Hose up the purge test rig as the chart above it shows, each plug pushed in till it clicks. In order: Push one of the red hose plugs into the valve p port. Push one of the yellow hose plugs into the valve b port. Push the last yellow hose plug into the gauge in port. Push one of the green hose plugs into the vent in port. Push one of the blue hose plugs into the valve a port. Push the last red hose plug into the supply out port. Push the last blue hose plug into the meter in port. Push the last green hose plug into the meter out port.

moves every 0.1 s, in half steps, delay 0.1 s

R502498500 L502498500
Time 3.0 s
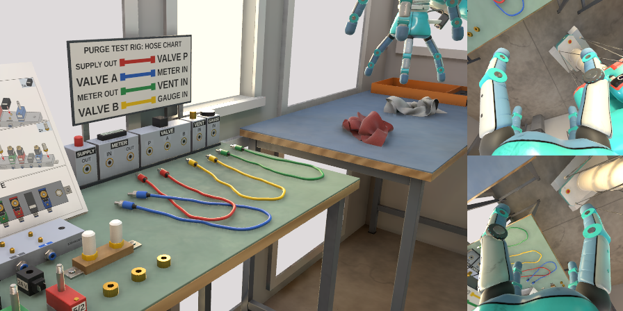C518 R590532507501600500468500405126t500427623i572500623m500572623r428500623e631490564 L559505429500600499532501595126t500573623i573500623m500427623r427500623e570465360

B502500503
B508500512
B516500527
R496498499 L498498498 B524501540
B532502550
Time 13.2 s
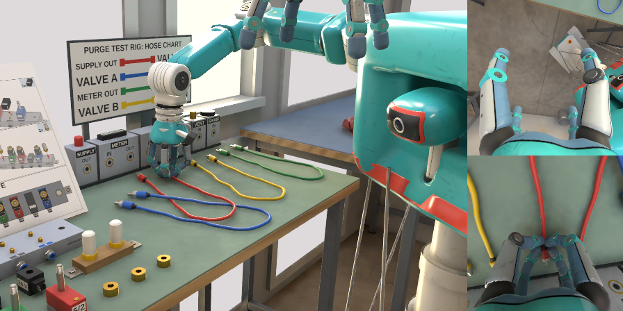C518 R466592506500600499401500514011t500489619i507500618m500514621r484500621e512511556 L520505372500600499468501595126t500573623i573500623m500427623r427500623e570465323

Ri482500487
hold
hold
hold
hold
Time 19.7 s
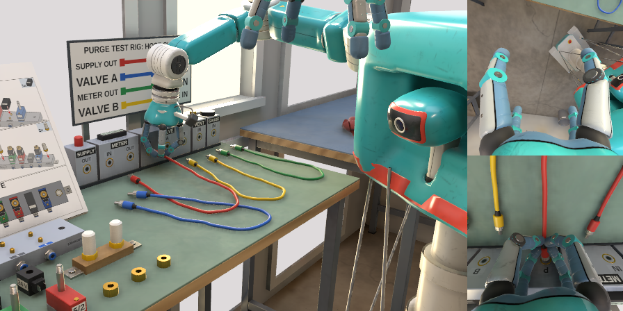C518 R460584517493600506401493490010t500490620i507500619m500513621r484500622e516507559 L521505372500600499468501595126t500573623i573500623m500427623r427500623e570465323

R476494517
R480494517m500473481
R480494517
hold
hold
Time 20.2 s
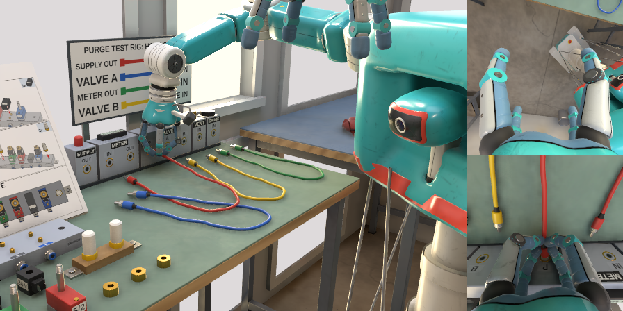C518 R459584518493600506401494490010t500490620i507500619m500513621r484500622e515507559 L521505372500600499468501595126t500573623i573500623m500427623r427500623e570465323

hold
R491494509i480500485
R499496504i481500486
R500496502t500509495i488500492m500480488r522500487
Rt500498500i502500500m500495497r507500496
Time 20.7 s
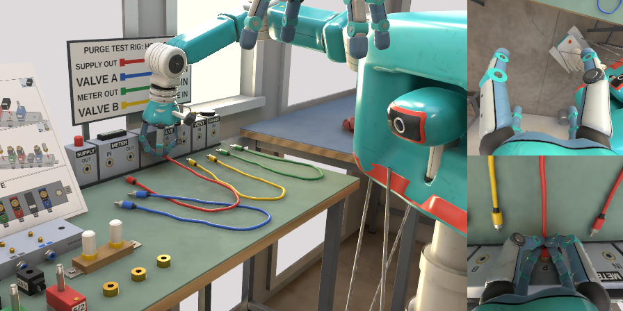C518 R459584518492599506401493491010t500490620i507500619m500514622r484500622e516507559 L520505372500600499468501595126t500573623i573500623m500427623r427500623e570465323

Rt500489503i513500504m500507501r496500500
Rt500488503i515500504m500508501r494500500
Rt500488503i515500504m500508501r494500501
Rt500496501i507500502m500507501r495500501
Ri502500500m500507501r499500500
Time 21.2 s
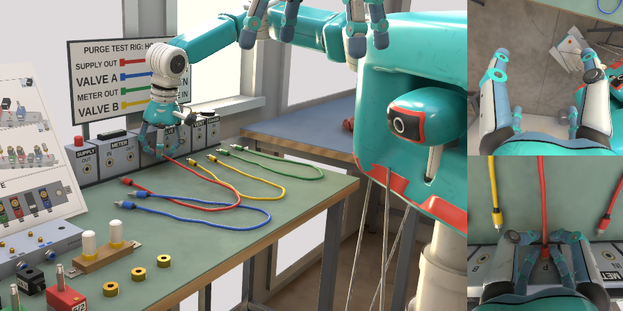C518 R459584518491599507401492490028t500477623i522500623m500518622r478500623e516507560 L520505372500600499468501595126t500573623i573500623m500427623r427500623e570465323

Ri499500500m500507502
Rt500501500m500507502r501500500
Rm500507502
Rm500507501
hold
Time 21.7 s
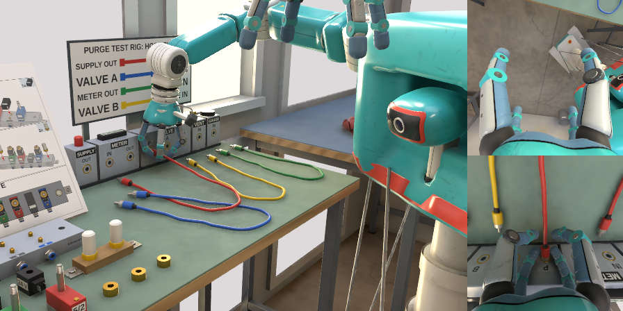C518 R460584518491599507401492490030t500478623i522500623m500521624r478500623e516507560 L520505372500600499468501595126t500573623i573500623m500427623r427500623e570465323

R498492502t500498500i502500500m500509500r498500500
R506472497498504498500
R518454498495510497500
R544458508493514495500m500503500
R565472521493514495500m500497500
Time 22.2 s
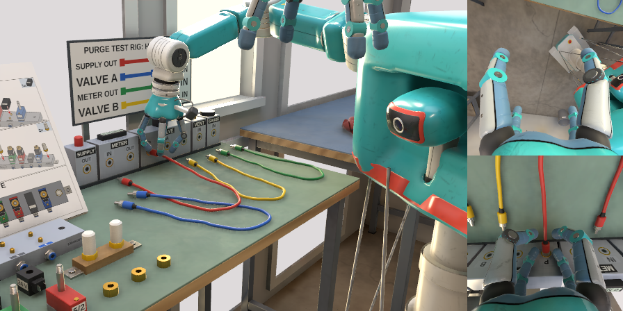C518 R462578518493600505400493494040t500476623i524500623m500529624r476500623e520503562 L520505372501600499468501595126t500573623i573500623m500427623r427500623e570465323

R575492532495514495500m500495500
R573510534495516495500
R556532527495516495500
R532546516495512495500
R513546506495508495500
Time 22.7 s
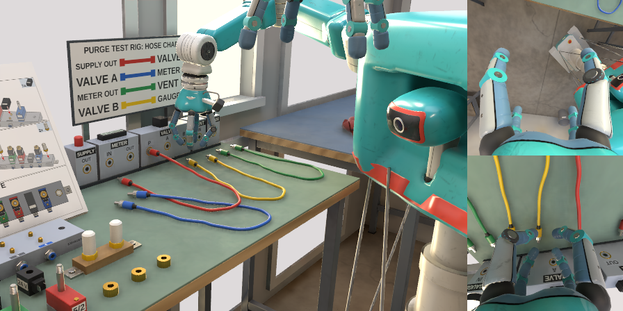C518 R479581525498600501400498509035t500476623i524500623m500525624r476500623e531499569 L520505373500600499468501595126t500573623i573500623m500427623r427500623e570465323

R504532501497506496500m500499500
R502516502
hold
hold
hold
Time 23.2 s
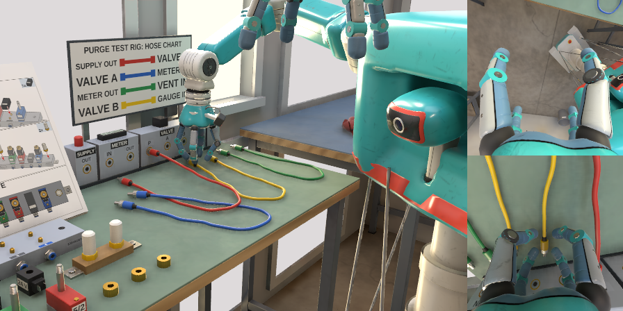C518 R480587525500600499401500512034t500476623i524500623m500524623r476500623e530501568 L520505373500600499468501595126t500573623i573500623m500427623r427500623e570465323

R502498498500502500500
R506502497
R508504497500502500500
R506506499
R504508499500502500500
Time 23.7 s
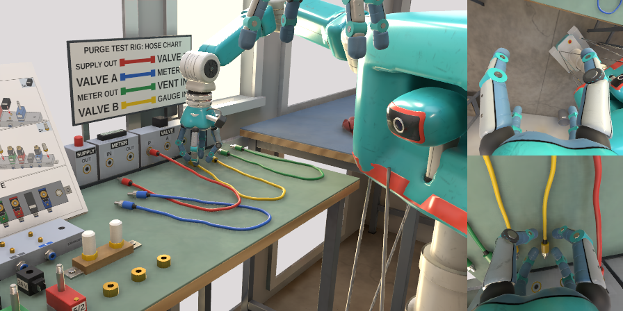C518 R481588525500600500401500514034t500476623i524500623m500524623r476500623e529502568 L520505372500600499468501595126t500573623i573500623m500427623r427500623e570465323

R502510500
R500508500
R500508502
R502508502
R502510500
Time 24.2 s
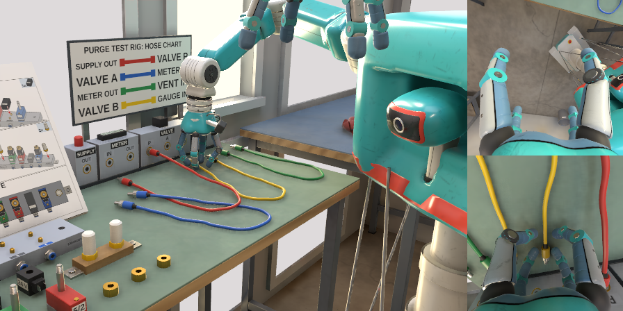C518 R481591525500600500401500514034t500476623i524500623m500524623r476500623e529503568 L520505372500600499468501595126t500573623i573500623m500427623r427500623e570465323

R500510500
R500498500
hold
hold
Rm500501500
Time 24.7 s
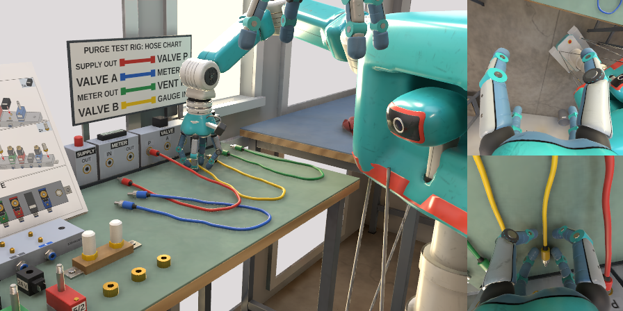C518 R481592525500600500401500514034t500476623i524500623m500524623r476500623e528503568 L520505372500600499468501595126t500573623i573500623m500427623r427500623e570465323

R502498500
hold
Rt500501500i499500500m500499500r501500500
Rt500509500i491500500m500491500r509500500
Rt500512500i488500500m500488500r512500500
Rt500504499i497500499m500497499r503500499
Rt500508495i486500493m500486493r514500493
Rt500513490i478500485m500476484r524500484
Rt500517488i474500481m500471479r529500480
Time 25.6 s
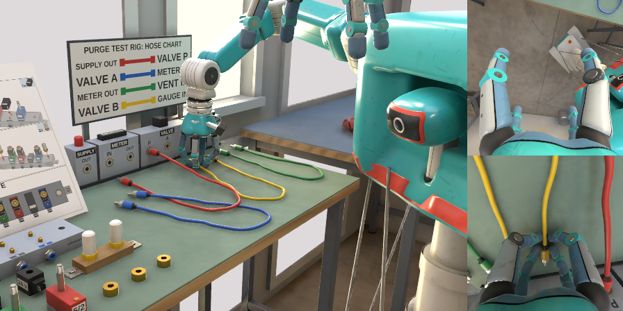C518 R481592525500600500401500514016t500487621i512500620m500516622r483500622e528503568 L520505373500600499468501595126t500573623i573500623m500427623r427500623e570465323

Rt500515491i478500485m500471481r529500481
hold
Rt500511494i483500489m500481489r519500488
Rt500505498i491500496m500491496r510500495
Rt500504499i493500497m500494497r507500497
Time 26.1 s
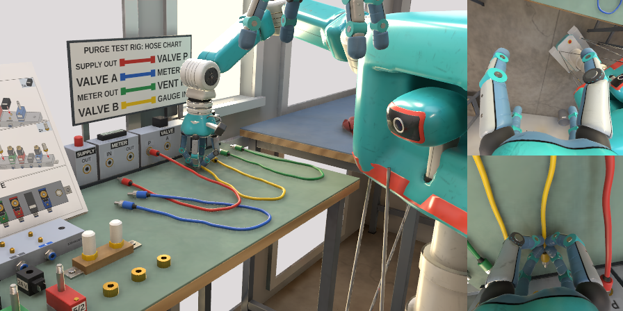C518 R481592525500600500401500514006t500489620i509500619m500509619r489500620e528503568 L520505372500600499468501595126t500573623i573500623m500427623r427500623e570465323

hold
Rt500505498i492500496m500493496r509500495
Rm500492496
Rt500503498i494500497m500495497r507500496
Rt500496501i503500501m500504501r498500500
Rt500489502i512500503m500513503r490500502
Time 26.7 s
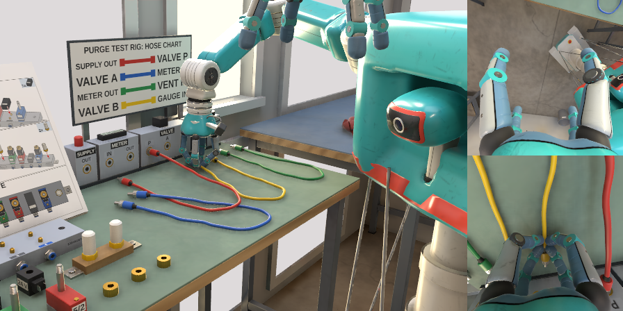C518 R481592525500600500401500514007t500489620i509500620m500509620r489500621e528503568 L520505372500600499468501595126t500573623i573500623m500427623r427500623e570465323

Rt500487503i515500503m500515503r487500503
Rt500487503i516500503m500516503r487500503
Rt500494501i508500501m500508501r493500501
Rt500498500i503500500m500503500
hold
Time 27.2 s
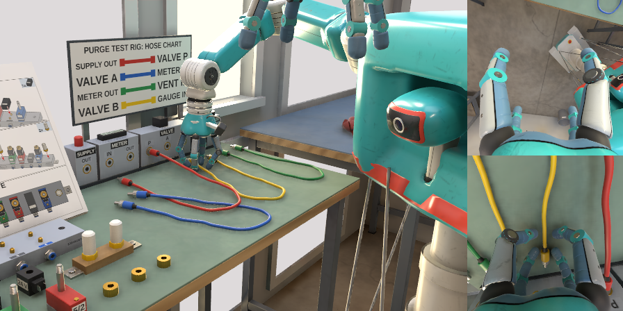C518 R481592525500600500401500514037t500475623i525500623m500525623r476500623e528503568 L520505372500600499468501595126t500573623i573500623m500427623r427500623e570465323

Ri499500500m500499500
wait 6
R497498508500498502500t500501500m500499500r501500500
R492498513500496502500t500505498i492500497m500492497r507500497
R493498511500496500500t500512495i482500492m500482492r518500492
Rt500519490i473500485m500473485r527500485
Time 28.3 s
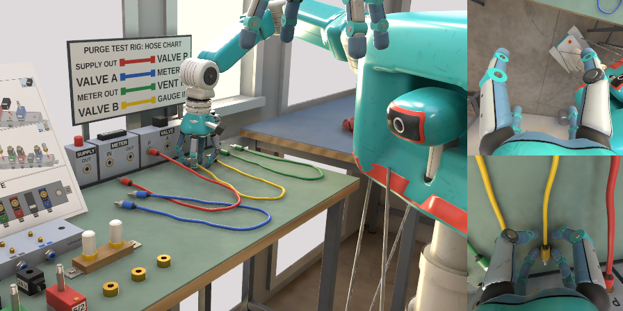C518 R480592527500600500401500512024t500480621i517500620m500518621r482500620e529503568 L520505373500600499468501595126t500573623i573500623m500427623r427500623e570465323

Rt500518491i475500485m500475485r525500485
Ri484500490m500477486r524500486
Ri486500492m500477486
Rt500511494i485500492
Ri485500491m500476485r525500485
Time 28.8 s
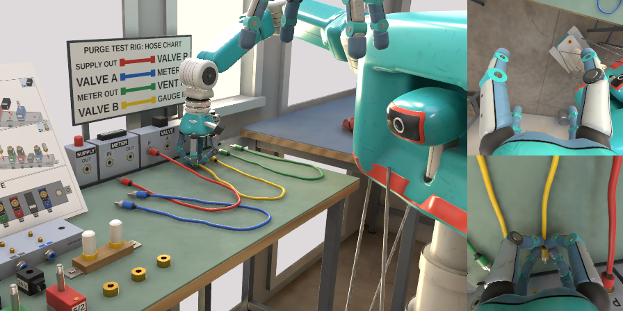C518 R480592527500600500401500512012t500489618i507500616m500514620r484500620e528503568 L520505372500600499468501595126t500573623i573500623m500427623r427500623e570465323

hold
Rt500512493i484500490r526500485
Rm500475484r526500484
Rt500513492i484500489
Ri483500489r527500483
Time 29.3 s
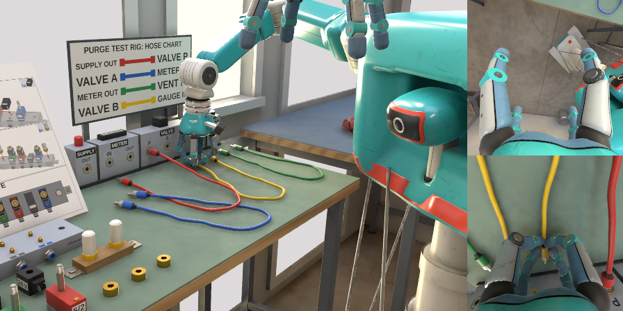C518 R480592527500600500401500512011t500489619i506500617m500514620r484500621e529503568 L520505372500600499468501595126t500573623i573500623m500427623r427500623e570465323

hold
R502484502502494502500m500474483
R503458506505486503500t500514491i483500488
R507448521505480505500r528500482
R514464546507476505500
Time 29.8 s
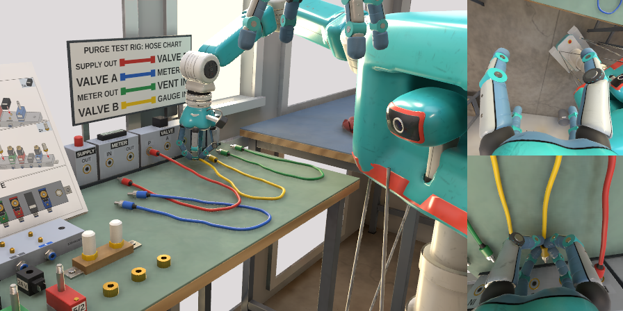C518 R481586529497600502400497503011t500489620i506500617m500514621r484500621e532500569 L520505372500600499468501595126t500573623i573500623m500427623r427500623e570465323

R512482555507476505500i483500488
R500496544505482503500
R494502527502490502500m500473482
R495502511502496500500
hold
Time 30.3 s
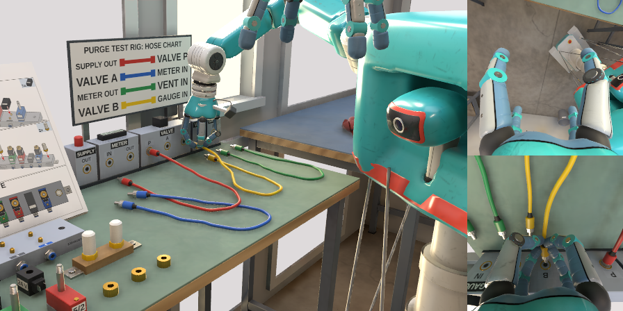C518 R481584538494600505401495489011t500489620i506500617m500514621r484500621e537497571 L520505373500600499468501595126t500573623i573500623m500427623r427500623e570465323

hold
Ri483500488
hold
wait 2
R498496502500502502500
R495494505498506502500
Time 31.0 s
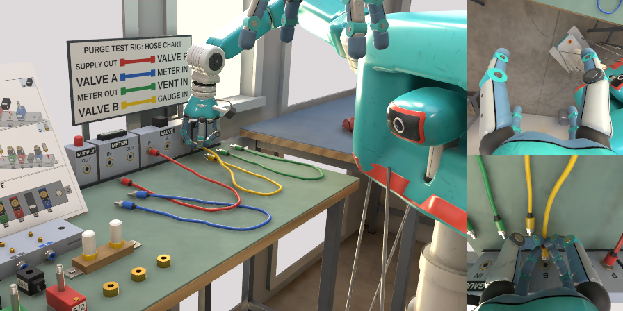C518 R480584538494600506401495489011t500489620i506500617m500514621r484500621e537497571 L520505372500600499468501595126t500573623i573500623m500427623r427500623e570465323

R493494507
R493496507
R491498507
R493498507503500504500
R493496507507500509500
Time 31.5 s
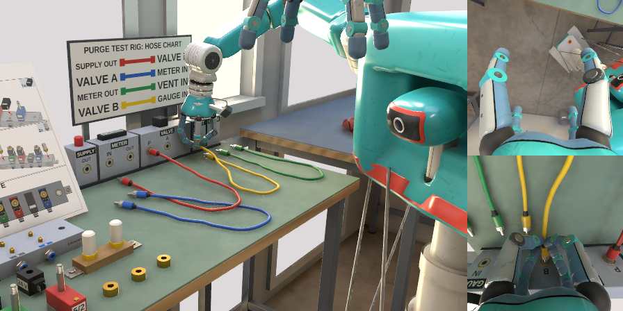C518 R478584540493600505401493491011t500489620i506500617m500514621r484500621e537497571 L520505372500600499468501595126t500573623i573500623m500427623r427500623e570465323

R491496507510500513500
R489496510510500513500
R489494510507500509500
R485492512
R482492515r529500481
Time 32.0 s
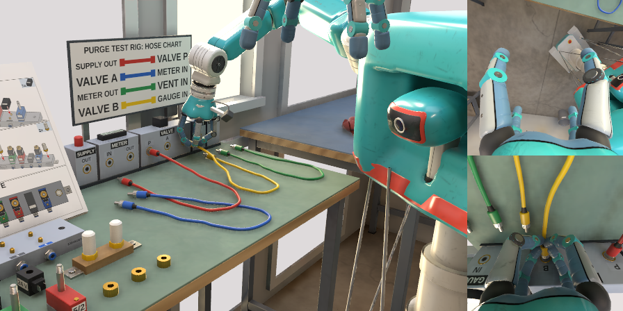C518 R478584540486598511401487491011t500489620i506500617m500514621r484500622e537497571 L520505372500600499468501595126t500573623i573500623m500427623r427500623e570465323

R480492517
R476490519503500506500
R476490519t500515491
R482492517i482500488m500473481
hold
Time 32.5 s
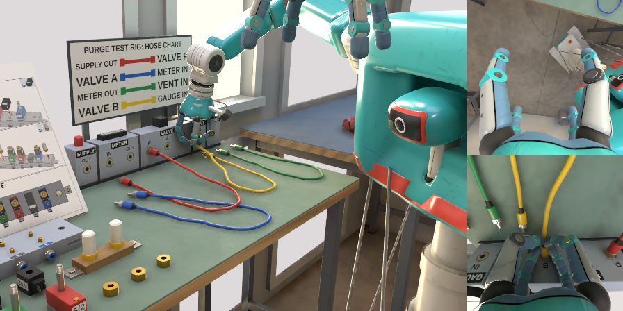C518 R476584541486598511401487490011t500489620i506500617m500514622r485500622e537497571 L521505372500600499468501595126t500573623i573500623m500427623r427500623e570465323

Rt500515490i482500487
Rm500472481
R486494514
R493494507
R500494502t500514491i483500488m500474482r528500482
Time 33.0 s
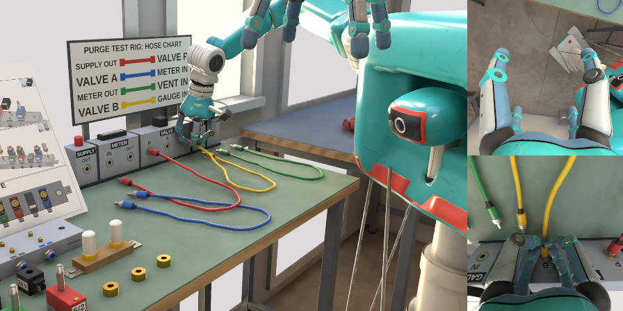C518 R476584541486598511401487490011t500489620i505500618m500514622r484500622e537497571 L520505372500600499468501595126t500573623i573500623m500427623r427500623e570465323

R500494502t500506496i493500496m500484490r518500490
Rt500495501i508500503m500499498r502500498
Rt500489503i516500505m500507501r494500501
Rt500489503i517500505m500508501r494500501
Rt500491502i514500504m500508501r493500501
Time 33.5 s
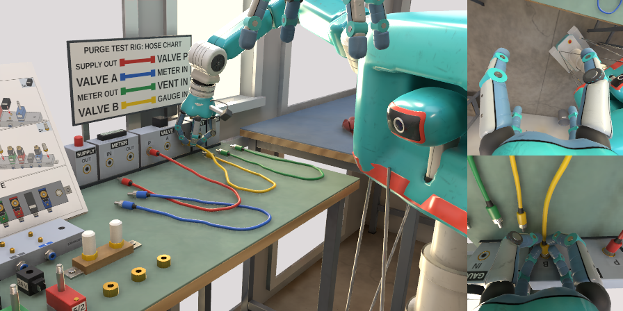C518 R477583541485598512401486490023t500480623i517500622m500517622r481500623e538496571 L520505372500600499468501595126t500573623i573500623m500427623r427500623e570465323

Rt500497500i505500501m500508501r496500500
Rt500501500m500508501r499500500
Rt500501500i499500500
Rt500501500m500507501
hold
Rm500507501
hold
R498488500498502498500t500498500i502500500m500509501r498500500
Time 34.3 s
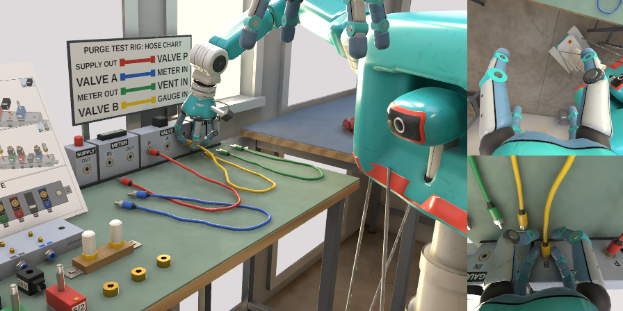C518 R477583541484598512402486490030t500478623i522500623m500522623r478500623e538496571 L520505372500600499468501595126t500573623i573500623m500427623r427500623e570465323

R507466495495504495500
R527454494491506491500
R557468502488506487500m500501500
R568494509488506485500m500496500
R552530509488506485500m500495500
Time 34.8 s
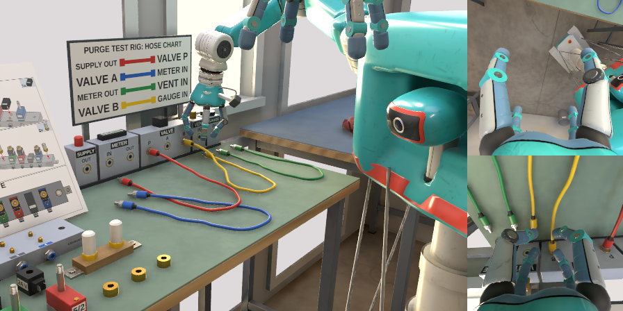C518 R487577541493600505400493495039t500476623i524500623m500528624r476500623e546491572 L520505372500600499468501595126t500573623i573500623m500427623r427500623e570465323

R529550504490504487500m500495500
R510546503493504491500
R504530501495502495500
R502512500
hold
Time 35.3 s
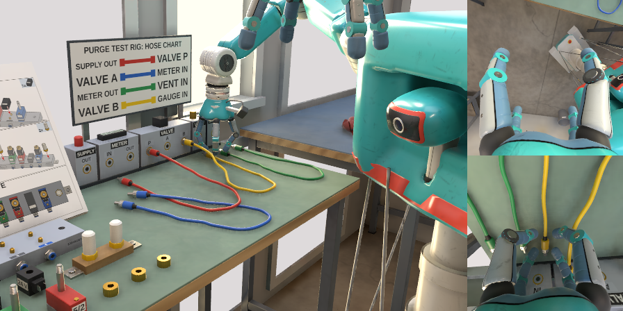C518 R491587542500600499400500498034t500476623i524500623m500524624r476500623e543493572 L520505373500600499468501595126t500573623i573500623m500427623r427500623e570465323

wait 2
R502500500
R502506500500502502500
R504510497
R504508497500502500500
R502508500
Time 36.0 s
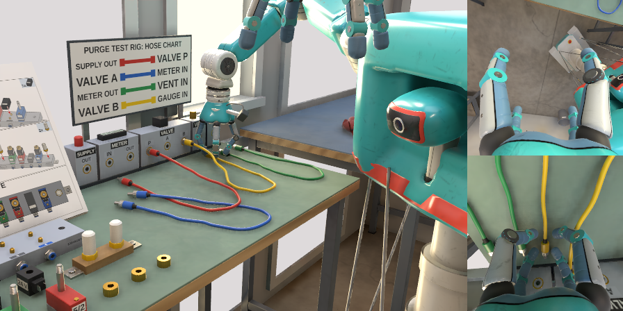C518 R491589541500600500400500499034t500476623i524500623m500524624r476500623e542494572 L520505373500600499468501595126t500573623i573500623m500427623r427500623e570465323

R500510500
R500510500
R502508500
R502510500m500500499
R502510500
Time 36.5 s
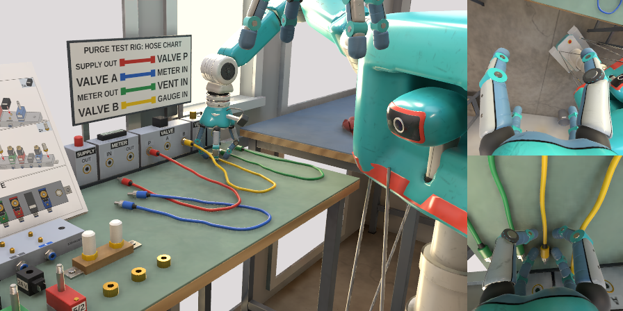C518 R491592541500600500400500500034t500476623i524500623m500524624r476500623e541495572 L520505372500600499468501595126t500573623i573500623m500427623r427500623e570465323

R500508500
R500498500m500501500
hold
hold
hold
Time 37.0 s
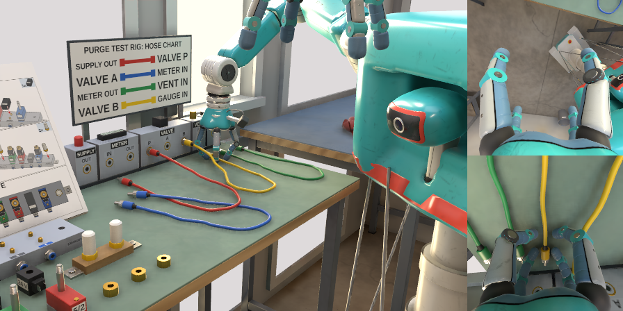C518 R491592541500600500400500500034t500476623i524500623m500523623r476500623e541495572 L520505373500600499468501595126t500573623i573500623m500427623r427500623e570465323

hold
hold
Rt500508500i491500500m500493500r508500500
Rt500512500i488500500m500489500r511500500
Rt500509500i491500500m500491500
Rt500508496i487500494m500487494r513500494
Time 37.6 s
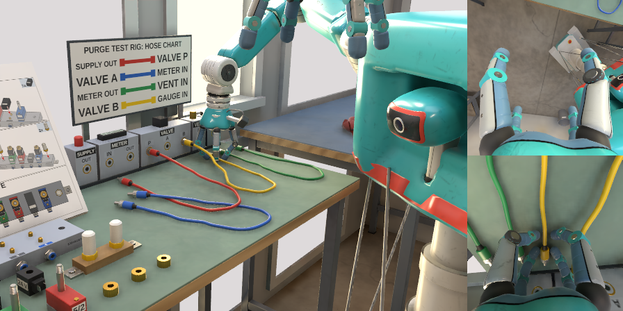C518 R491592541500600500400500500020t500485623i517500624m500518623r482500624e541495572 L520505372500600499468501595126t500573623i573500623m500427623r427500623e570465323

Rt500512491i479500486m500478486r522500486
Rt500520487i471500479m500467477r533500477
Rm500469479r532500479
Rt500517490i475500483
hold
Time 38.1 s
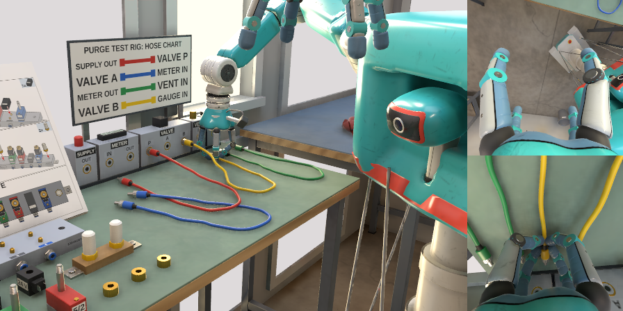C518 R491592541500600500400500500012t500490621i509500620m500515622r485500622e541495572 L520505372500600499468501595126t500573623i573500623m500427623r427500623e570465323

Ri475500482
hold
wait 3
R502470500
R502440502
R502420502502498502500
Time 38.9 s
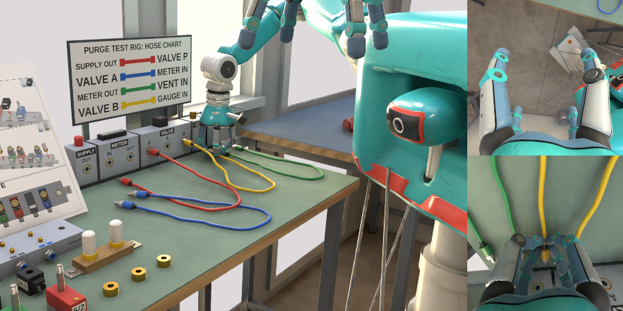C518 R491586541500600500400500500012t500490621i509500621m500515622r485500623e544493572 L520505373500600499468501595126t500573623i573500623m500427623r427500623e570465323

R502410502
R511410507502496500500
R524416517
R545440534500496502500
R559470550500496502500
